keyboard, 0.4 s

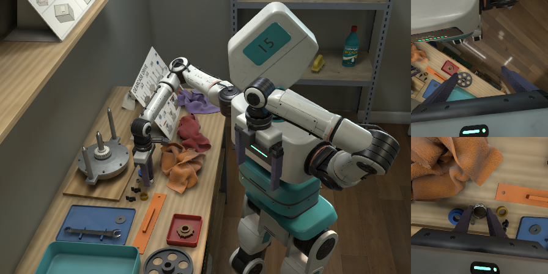R -283 1297 1431, 0 100 0, -21 0 -98, 40. L 107 883 990, 0 100 0, 60 0 -80, 128. Base. Camera 1330, -3 61 80, 100 4 0

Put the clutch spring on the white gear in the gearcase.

R> a41 r65 w20 x5
